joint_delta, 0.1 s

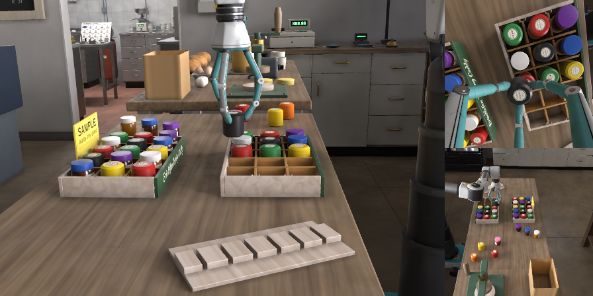R joints 82 7 -96 98 82 -85 -47, 490 140 124, -1 0 -100, -75 66 0, 40, tips 0 -24 198, 23 14 199, -24 14 199. Torso joints 461. Base. Camera 332 1199 351, 16 -95 -27, -99 -16 -3

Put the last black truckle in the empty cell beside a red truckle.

R492419495452491505467485t500518495i473485490m526485491 B500500500
